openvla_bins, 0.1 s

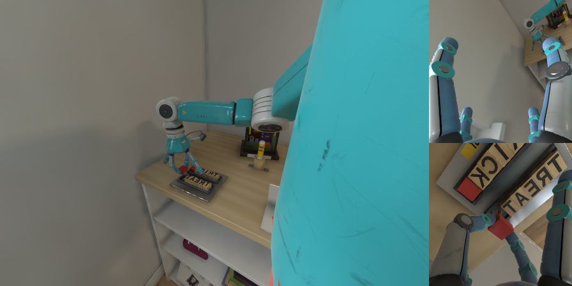R -117 91 540, 7 91 40, -49 38 -78, 22, tips 0 -18 123, 88 0 116, 0 18 123, -88 0 115. L -436 39 -169, 17 -35 92, 98 -3 -20, 126, tips 0 73 123, 73 0 123, 0 -73 123, -73 0 123. Base. Head -59 25. Camera 374, 0 -91 -42

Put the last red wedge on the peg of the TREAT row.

128 129 129 128 128 128 15 128 128 128 128 128 128 128 128 128 128 128 128 128 128 128 128 128 128 255 128 128 128 128 128 128 128 128 128 128 128 128 128 128 128 128 128
